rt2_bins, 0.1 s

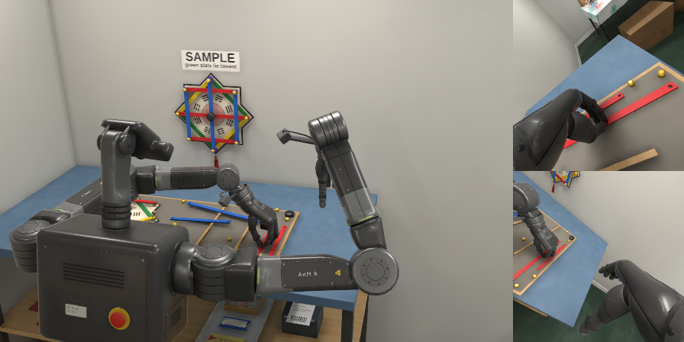R 365 -413 277, 0 0 -100, 100 0 0, 96, tips 15 -12 123, 21 106 124, 4 106 125, -13 107 122, -28 104 102. L 505 -206 27, 0 2 -100, -5 100 2, 0, tips 16 -40 123, 24 -54 125, 7 -57 124, -10 -40 61, -21 -40 56. Base. Camera -836 -599 853, 88 27 -39, 28 -96 -3

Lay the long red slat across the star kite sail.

0 128 128 128 128 128 128 0 128 128 128 128 128 128 128 128 128 128 128 128 128 128 128 128 128 129 128 128 128 255 128 128 128 128 128 128 128 128 128 128 128 128 128 128 127 128 128 128
